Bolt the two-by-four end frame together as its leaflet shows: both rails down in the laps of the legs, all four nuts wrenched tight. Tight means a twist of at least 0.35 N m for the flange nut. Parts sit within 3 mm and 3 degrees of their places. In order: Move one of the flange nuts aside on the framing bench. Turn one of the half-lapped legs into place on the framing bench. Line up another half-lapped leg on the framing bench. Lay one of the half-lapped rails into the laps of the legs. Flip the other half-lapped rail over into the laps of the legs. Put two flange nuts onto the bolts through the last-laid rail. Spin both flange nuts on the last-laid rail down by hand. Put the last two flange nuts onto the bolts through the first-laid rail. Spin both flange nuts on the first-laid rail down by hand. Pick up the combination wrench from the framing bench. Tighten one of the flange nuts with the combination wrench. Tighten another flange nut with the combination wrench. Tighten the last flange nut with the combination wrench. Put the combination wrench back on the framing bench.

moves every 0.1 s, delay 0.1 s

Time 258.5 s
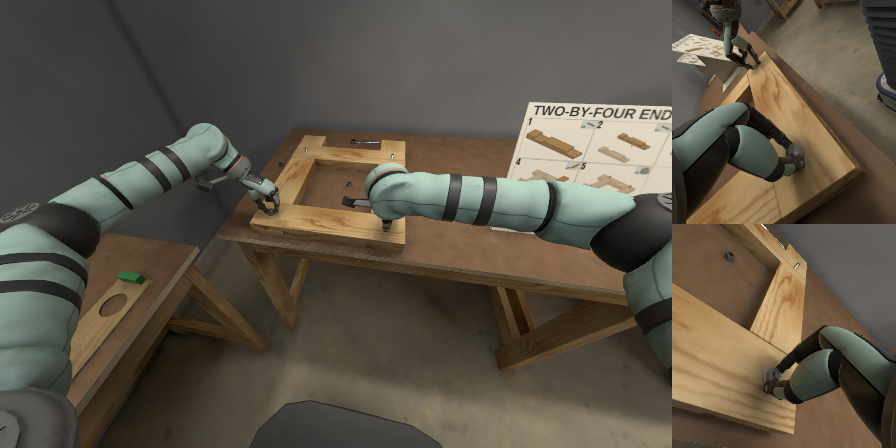C547 R530604340500600499548501588005t514526605i513551605m506537553e585550284 L453604356501600500401501514005t515474604i513449605m506463553e398558297

R500499500
hold
Rt502508498i501494498 Lt499494498i501507498
Rt500501500i500499500 Lt500499500i500501500
Rt500499500i500501500 Lt500501500i500499500
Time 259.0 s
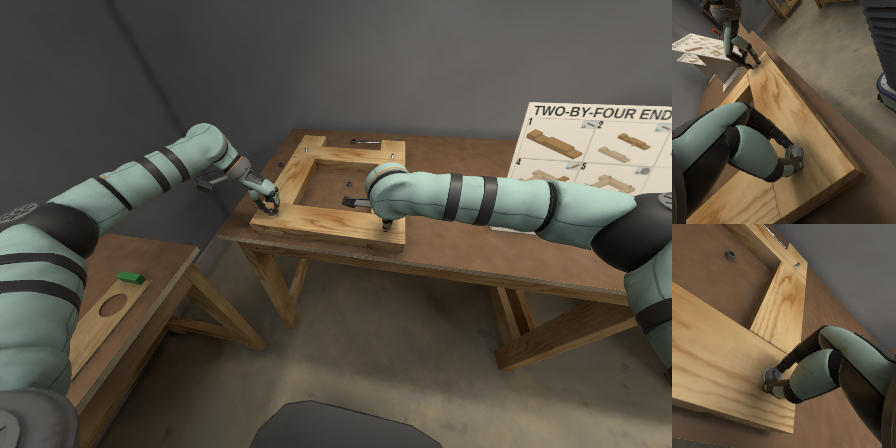C547 R530604340500600499548501588006t515525605i513551605m506537553e585550284 L453604355501600500401501514006t513475604i513448606m506463553e398558297

Rt500499500i500502500 Lt500502500i500499500
Rt501498500i500502500 Lt500502500i500498500
Rt501498500i500503500 Lt500503500i500498500
Rt500494499i500505500m500500502 Lt500505500i500494500m500501503
Rt499495499m500498503 L501499499t500505500i499493500m500500505
Rt498496499i500504500m500499506 Lt500505500m500500505
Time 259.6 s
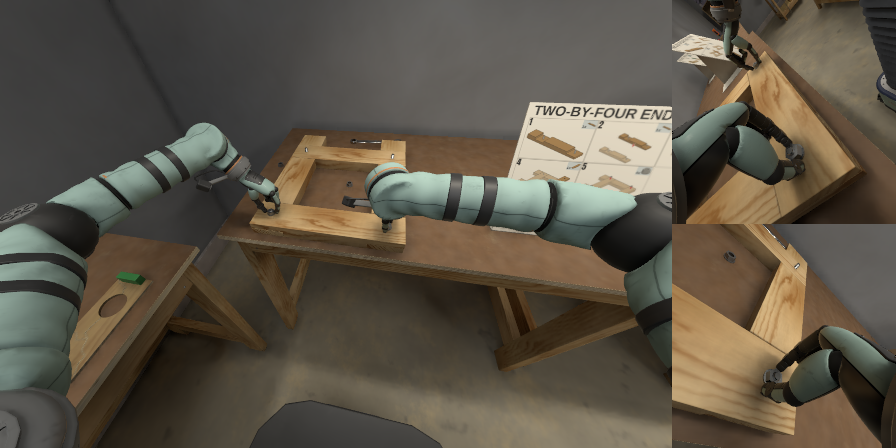C547 R530604340500600499548501588013t515521605i513556605m506537554e585550284 L453604355501600500401501514012t513478604i514444605m506463555e398558296

Rt498500500m500499506 Lt500504500i499495499m500500505
R500499499501493500500i500503500m500501505 L501499499500494501500i499497500m499500504
R499499500501475500500i499502500m500501503 L500499499500475501500t500501500i500499500m499500504
R499499500501459501500 L500499499500460500500t500497500i500502500m500500502
R500499499501452501500m500500501 L500499499500455500500t500492499i501507499m500500499
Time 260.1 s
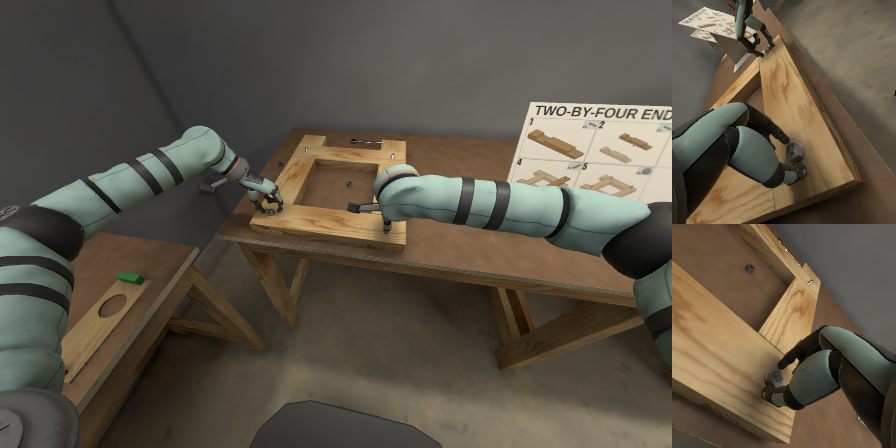C547 R530604340500600500524500597015t513520605i513559605m506536561e589552282 L453604355499600500401499489018t513482604i513439605m505463562e395557294

R501499499500451500500 L500499499501453500500t500488498i501511498m500500497
R501499500500451500500i500499500 L500499499501453499500t501490498i501510498
R501499500500451501500 L501499498500454499500t500504501i499497501m500500502
R501499500500452501500 L502499498500454499500t501506502i499493502m500500502
R501499500500452501500i501499500 L502499499501454499500t502507502i499493502
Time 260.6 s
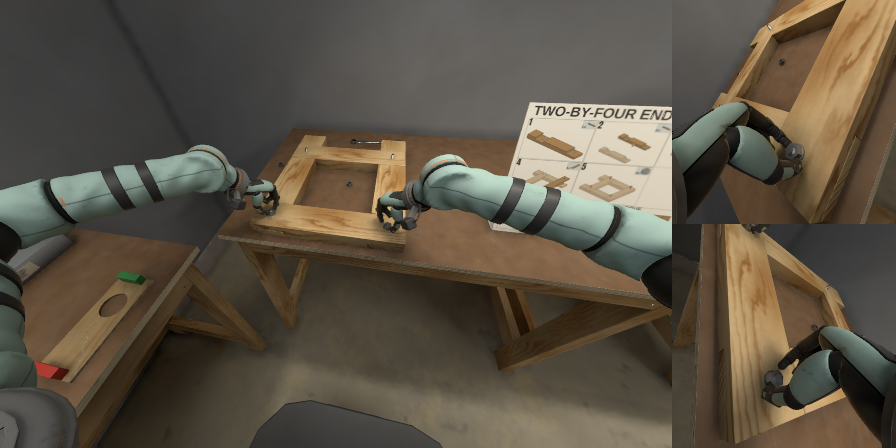C547 R529604340501600500436501577015t513520605i512559605m506536562e601558275 L453604356499600499446499416009t512476604i513446604m505464561e387548287

R501499500500452501500 L502499500500453500500t501506501i499494501m500500501
R500500499500451501500 L501500500500453500500t502504500
R499501499500451501500 L500502500500453501500t501502500m500500501
R499501499500459500500 L499502499500460501500t500499500
R499501499501478500500 L499502499500479501500t499498500
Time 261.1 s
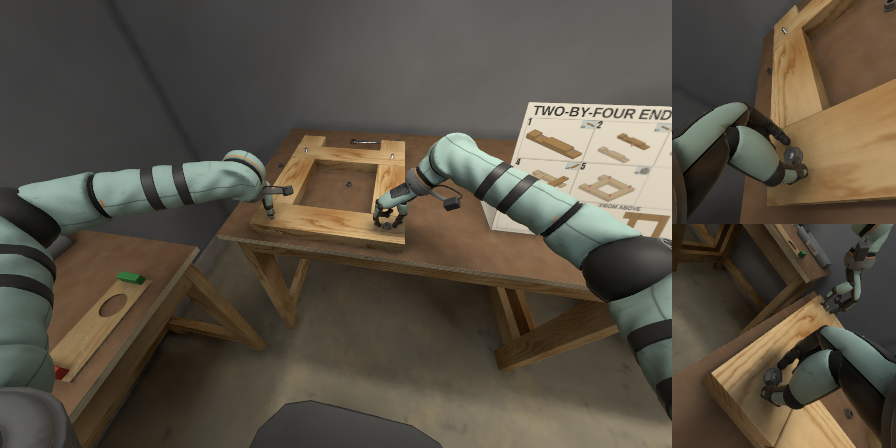C547 R529604340499600500400499497014t514520605i513559605m506536562e590564280 L453604356501600500530500405018t513482605i513441605m505463562e394549294

Rt498500500 L500502499500494501500t500497500
Rt497500500 Li500499500
R501501500 L499502500t501496499
Rt498505500i500497500 Lt501493499i500505500
Ri499496500
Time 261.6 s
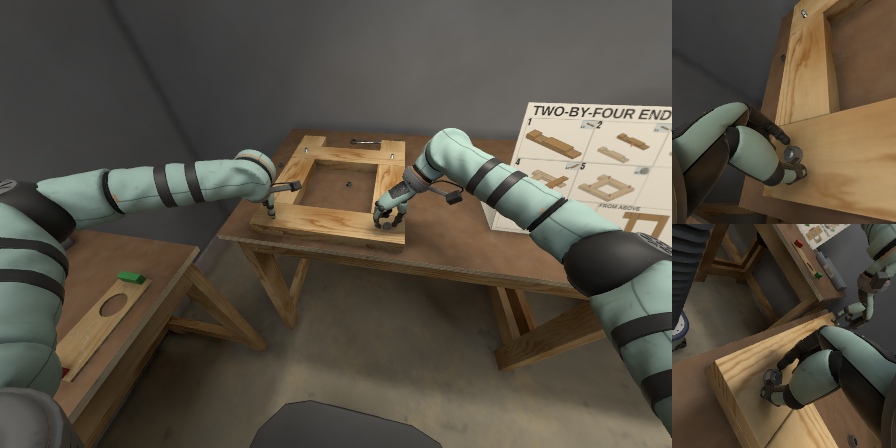C547 R529604340499600501401499485014t514520605i513558605m506536562e585564283 L453604356501600501541500409017t512481605i513440605m505463562e398549297

Rt498505500 Lt500495500i500505500
Rt498506499i500496500 Lt500499500i500506500
Ri500495500 Lt500502500i500507500
Rt499506499i501495500 Li501508499
Rt499503500i500495500 Li501509499
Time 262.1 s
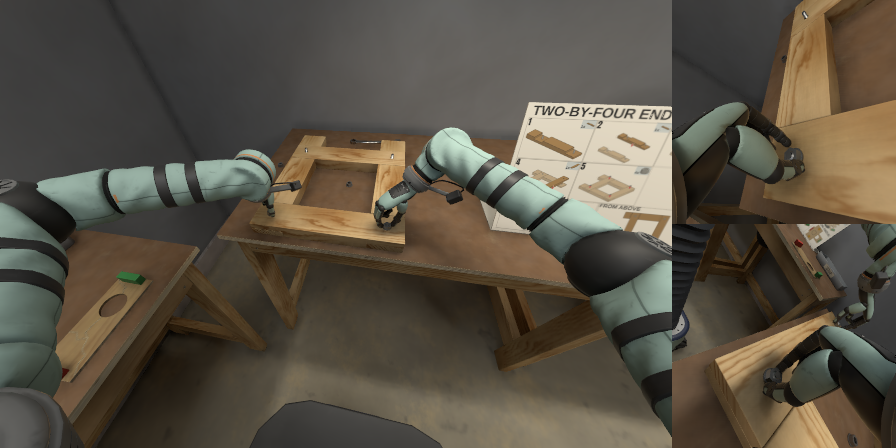C547 R529604340499600501401499485008t513524605i513553605m506536562e585563282 L453604356500600501541501409012t513478604i512443606m505463562e398549297

Rt500504499i501497499 Li501509499
Rt500509497i501493497m500500498 Li501508499
Rt501513496i502490496m500500497 Li501508499
Li501508499
R500501499m500500497 Li501508499
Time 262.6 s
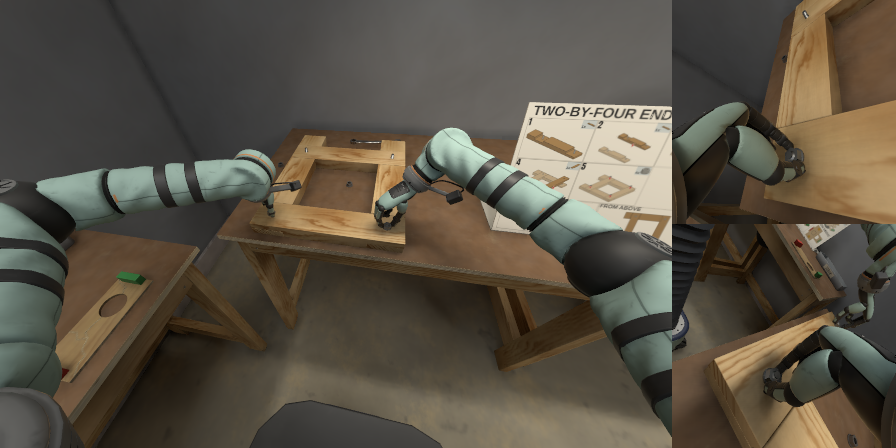C547 R529604340499600501401499485006t513525604i513550605m506536560e586563282 L453604356500600501541501409010t513479604i513449606m505463562e398549297

Rm500500497 Lt500498500i501506499
Lt501493499i502509497m500500499
R500501499500505499500m500500497 L501503498499505500500i502510496m500500497
R501501499500517499500 L501503498499517500500t501491498i502512496e492500494
R501501499500528500500 L501503498499527500500t500491498i502513496m500500497
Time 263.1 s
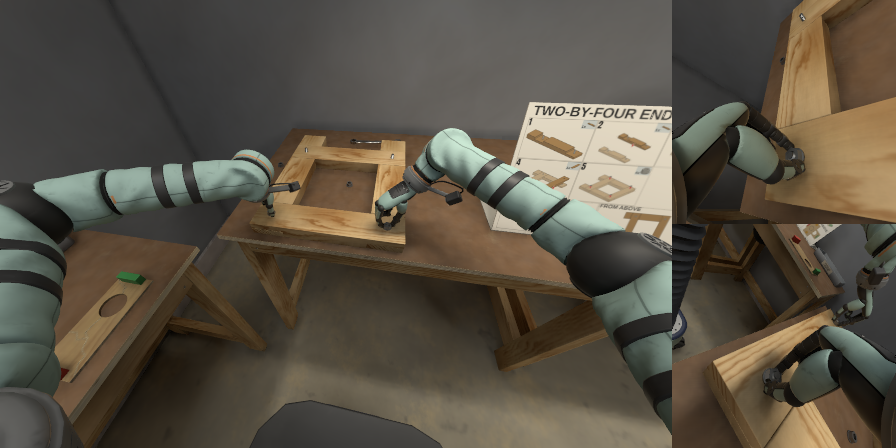C547 R529604340500600501400500491005t513525604i514550605m506537556e586563282 L453604356500600501535501406007t513477604i513451606m505463560e397549296

R501501499500531500500m500500498 L501502498499531500500t499489498i502513496m500500497
R501501500500531500500 L501502498499532500500t499489497i502514495
R501501500500532501500 L501502498500533500500t500488497i503515495m500500497
R501501499500532501500t505511497m500501499 L500502498500533500500
R501501499500531500500 L500502498500532500500
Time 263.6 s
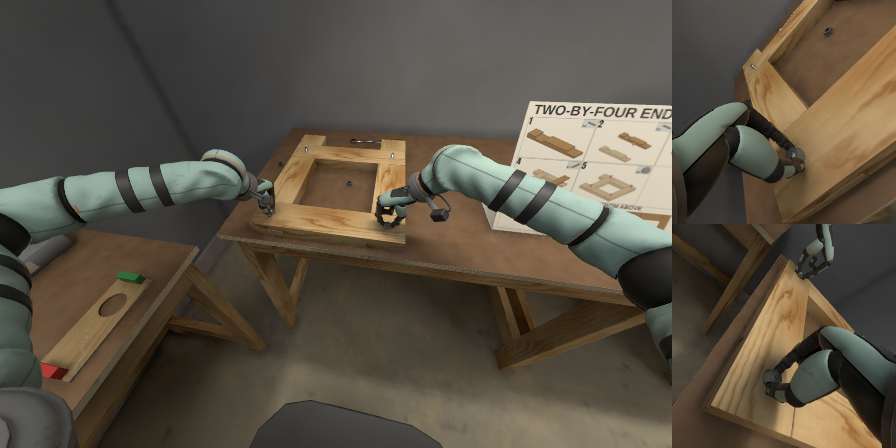C547 R529604340500600501409500542005t511525604i514550605m506537553e598562276 L453603356500600501483501401006t513476604i513452606m505463557e389548289

R500501499500531500500 L500502499500532500500t500489497i502516494m500500498
R500501499500532501500 L500502499499532500500
R500501499500532501500t506512497i500492498 L500502499499531501500
R500501499501531500500 L499502499500531501500m500499498
R499501499501531500500 L499502499500532500500
